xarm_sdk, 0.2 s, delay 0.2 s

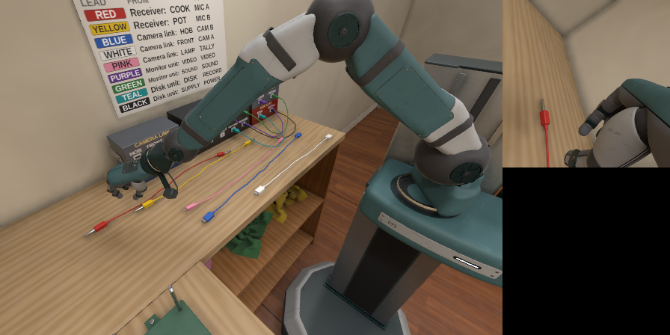R 489 -571 106, 6 -39 -92, 75 -60 30, 12, tips 15 27 125, 15 66 125, 6 44 75. Base. Camera 600 -39 540, -59 -52 -62, -66 75 0
arm.set_servo_cartesian([488.7, -570.8, 105.9, 162.2, 14.7, 46.7])
arm.set_gripper_position(109)
arm.move_thumb(15.0, 27.3, 124.5)
arm.move_index(15.2, 65.5, 125.4)
arm.move_middle(6.4, 43.7, 74.8)
base.move(0.0, 0.0, 0.0)

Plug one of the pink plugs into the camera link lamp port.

arm.set_servo_cartesian([411.1, -547.2, 78.5, 166.7, -12.3, 20.8])
arm.set_gripper_position(116)
arm.move_thumb(14.7, 26.6, 124.7)
arm.move_index(14.9, 66.1, 125.6)
arm.move_middle(6.4, 43.7, 73.8)
